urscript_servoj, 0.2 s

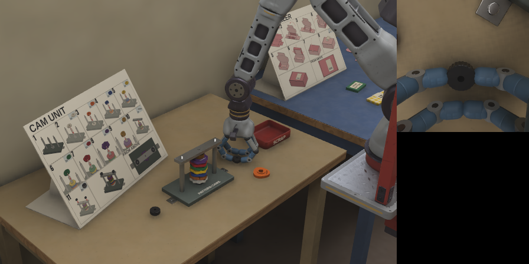R joints -24 39 122 0 19 -6, 703 188 782, -1 0 -100, 87 50 -1, 22, tips 19 -20 130, 18 18 130, -18 7 126, -18 -6 126. Torso joints 394. Base. Camera -291 1374 1746, 61 -62 -49, -71 -70 1
servoj([-0.4242, 0.6846, 2.1331, 0.0063, 0.3297, -0.1048])
rq_move(211)
set_thumb([0.019, -0.020, 0.130])
set_index([0.018, 0.018, 0.130])
set_middle([-0.018, 0.007, 0.126])
set_ring([-0.018, -0.006, 0.126])
set_torso([0.394])
set_base([0.000, 0.000, 0.0000])

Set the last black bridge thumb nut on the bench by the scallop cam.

servoj([-0.4239, 0.6874, 2.1334, 0.0066, 0.3248, -0.1094])
rq_move(210)
set_thumb([0.019, -0.021, 0.130])
set_index([0.018, 0.018, 0.131])
set_middle([-0.018, 0.008, 0.126])
set_ring([-0.018, -0.007, 0.126])
